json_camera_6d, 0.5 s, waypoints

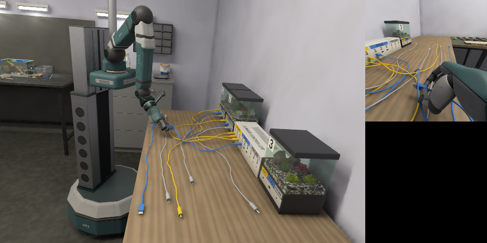R -68 42 1173, 59 75 30, 2 35 -93, 0, tips 17 34 108, 19 52 110, 6 45 62. Base. Camera 491, 8 -93 -35
{"arm": {"position": [-0.068, 0.042, 1.173], "rotation": [0.810, -0.553, -0.194, 0.018, 0.354, -0.935], "gripper": 0.000, "thumb": [0.017, 0.034, 0.108], "index": [0.019, 0.052, 0.110], "middle": [0.006, 0.045, 0.062]}, "base": [0.000, 0.000, 0.000]}

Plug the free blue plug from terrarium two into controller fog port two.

{"arm": {"position": [-0.078, 0.022, 1.147], "rotation": [0.887, -0.375, 0.270, 0.358, 0.186, -0.915], "gripper": 0.000, "thumb": [0.021, 0.058, 0.089], "index": [0.026, 0.026, 0.085], "middle": [0.006, 0.044, 0.063]}, "base": [0.000, 0.000, 0.001]}
